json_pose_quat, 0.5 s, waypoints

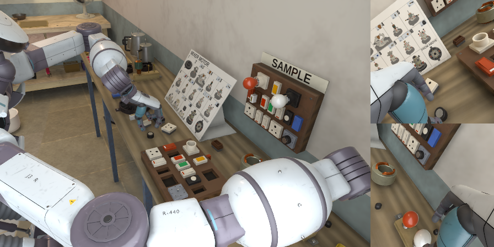R 869 -623 114, 1 1 -100, 87 50 1, 32, tips 21 21 153, 21 94 155, 9 54 93. L 625 6 57, 0 1 -100, -100 -1 0, 23, tips 21 -28 153, 22 -88 155, 8 -54 93. Camera 314 -902 686, 39 74 -54, 90 -44 4
{"right": {"position": [0.869, -0.623, 0.114], "rotation": [0.000, 0.502, 0.865, 0.005], "gripper": 0.032, "thumb": [0.021, 0.021, 0.153], "index": [0.021, 0.094, 0.155], "middle": [0.009, 0.054, 0.093]}, "left": {"position": [0.625, 0.006, 0.057], "rotation": [0.003, -0.710, 0.704, 0.001], "gripper": 0.023, "thumb": [0.021, -0.028, 0.153], "index": [0.022, -0.088, 0.155], "middle": [0.008, -0.054, 0.093]}}

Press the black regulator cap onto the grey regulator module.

{"right": {"index": [0.021, 0.095, 0.155], "middle": [0.008, 0.055, 0.092]}, "left": {"position": [0.625, 0.006, 0.026], "gripper": 0.018, "thumb": [0.021, -0.033, 0.153], "index": [0.022, -0.083, 0.155], "middle": [0.008, -0.055, 0.093]}}
